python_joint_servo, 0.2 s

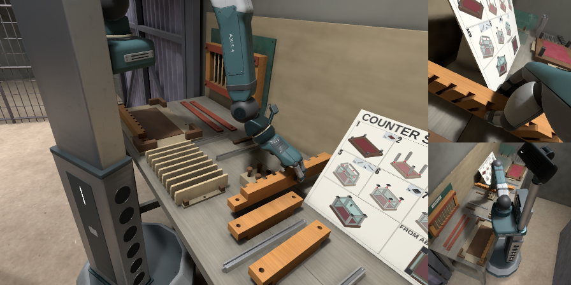R joints 84 68 100 -33 41, 152 -589 64, 42 -21 -89, -44 -90 0, 26, tips 15 26 124, 19 67 125, 5 67 125. Torso joints 870. Base. Camera -468 -692 482, 75 45 -49, 53 -85 3
arm.servo_j([1.472, 1.186, 1.742, -0.576, 0.714])
arm.gripper.move(0.026)
arm.move_thumb(0.015, 0.026, 0.124)
arm.move_index(0.019, 0.067, 0.125)
arm.move_middle(0.005, 0.067, 0.125)
torso.move(0.870)
base.move(0.000, 0.000, 0.000)

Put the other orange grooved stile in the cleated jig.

arm.servo_j([1.469, 1.047, 1.852, -0.545, 0.716])
arm.gripper.move(0.011)
arm.move_thumb(0.019, 0.061, 0.109)
arm.move_index(0.020, 0.043, 0.116)
arm.move_middle(0.005, 0.053, 0.120)
